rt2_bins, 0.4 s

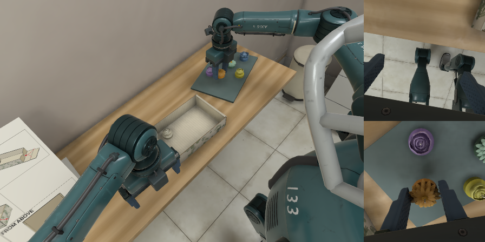R 543 -309 878, 1 0 -100, -7 -100 0, 40. L 352 162 971, 0 1 -100, -6 -100 -1, 110. Base. Camera 142 222 1477, 47 -37 -80, -70 -70 -9

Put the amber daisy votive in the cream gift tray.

0 113 173 150 128 128 128 169 128 128 128 128 128 128 0 128 128 128
